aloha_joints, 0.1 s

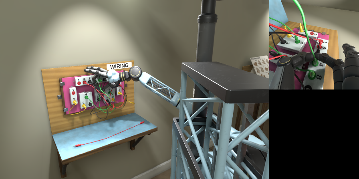R joints -84 101 122 80 -75 46 -37, -573 695 1050, -98 0 -21, -21 -14 97, 0, tips 0 -10 155, 30 100 175, 0 5 159, -30 95 176. Torso joints 334. Base. Camera -307 -418 1342, 0 96 -29, 100 0 -1
[-1.474, 1.762, 2.123, 1.398, -1.316, 0.798, -0.647, 0.00, 0.000, -0.010, 0.155, 0.030, 0.100, 0.175, 0.000, 0.005, 0.159, -0.030, 0.095, 0.176, 0.334, 0.000, 0.000, 0.000]

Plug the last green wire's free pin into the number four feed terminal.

[-1.471, 1.762, 2.139, 1.390, -1.308, 0.816, -0.656, 0.00, 0.000, 0.002, 0.148, 0.030, 0.100, 0.175, 0.000, -0.017, 0.144, -0.030, 0.095, 0.176, 0.334, 0.000, 0.000, 0.000]
